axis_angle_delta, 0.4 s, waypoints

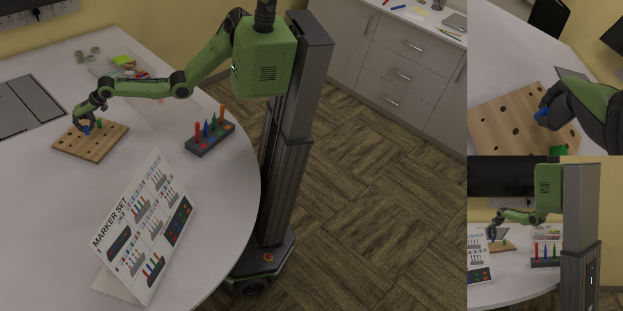R 676 -215 80, 0 0 -100, 99 -15 0, 13, tips 15 31 124, 24 59 125, 7 59 125, -10 40 61. Base. Camera 488 1159 1247, -23 -68 -70, -97 24 8

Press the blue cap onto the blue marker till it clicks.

position: -8.5 -1.0 6.0; rotation: 0.07 0.99 -0.11 0.3; gripper: 0.0; thumb: 0.1 1.4 -0.4; index: -0.2 -0.8 -0.2; middle: -0.1 -0.8 -0.3; ring: 0.0 0.1 -0.3
base: 0.0 0.0 0.0
